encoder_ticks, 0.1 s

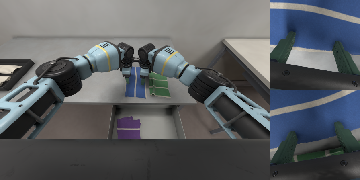R joints 97 6 -75 52 68 -87 -41, 620 -55 815, 0 4 -100, 100 -8 0, 69. L joints 105 2 -93 45 86 -79 -52, 627 43 816, -1 -3 -100, -100 9 1, 69. Torso joints 413. Base. Head 0 55. Camera 182 0 1309, 57 0 -82, 0 -100 0
3150,2111,1200,2638,2826,1058,1579,69,3241,2074,993,2558,3028,1147,1453,69,413,0,0,2048,2047,2674

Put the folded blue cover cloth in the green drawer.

3146,2107,1199,2628,2823,1064,1574,69,3237,2070,993,2547,3026,1151,1447,69,413,0,0,2048,2048,2673
